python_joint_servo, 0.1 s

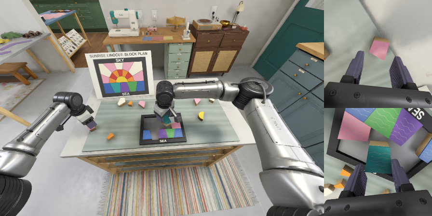R joints 90 45 -94 105 89 -87 44, 514 -211 838, 0 0 -100, -28 96 0, 49. L joints 85 16 -88 50 85 -88 -36, 695 155 810, 0 1 -100, 94 35 0, 52. Torso joints 254. Base. Head -29 51. Camera 227 -37 1318, 55 -31 -77, -49 -87 0
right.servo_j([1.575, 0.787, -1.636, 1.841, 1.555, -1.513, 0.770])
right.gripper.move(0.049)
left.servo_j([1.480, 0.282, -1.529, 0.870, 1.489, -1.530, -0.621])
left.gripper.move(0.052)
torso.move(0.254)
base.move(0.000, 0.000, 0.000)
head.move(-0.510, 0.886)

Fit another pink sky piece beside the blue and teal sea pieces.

right.servo_j([1.558, 0.723, -1.627, 1.871, 1.539, -1.506, 1.030])
right.gripper.move(0.043)
